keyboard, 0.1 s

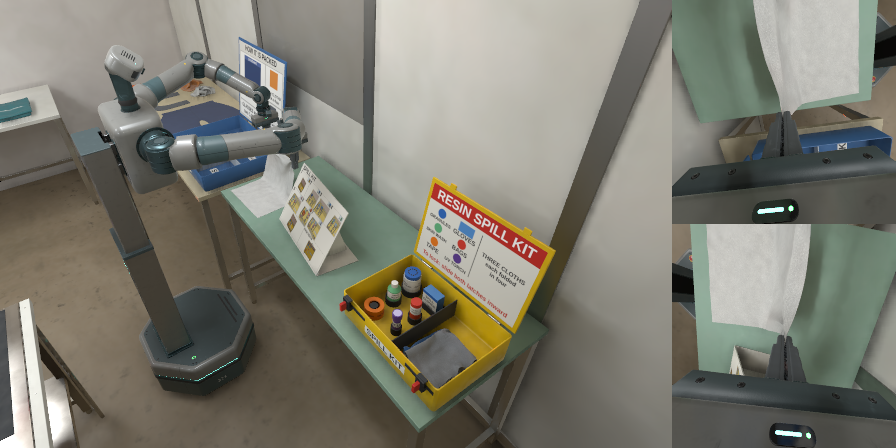R -231 1047 1746, -4 100 4, 83 1 56, 2. L -378 1047 1961, 2 100 -5, -83 -1 -56, 2. Base. Camera 2094, -2 63 78, 100 4 0

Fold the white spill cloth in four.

R> x2 L> x2
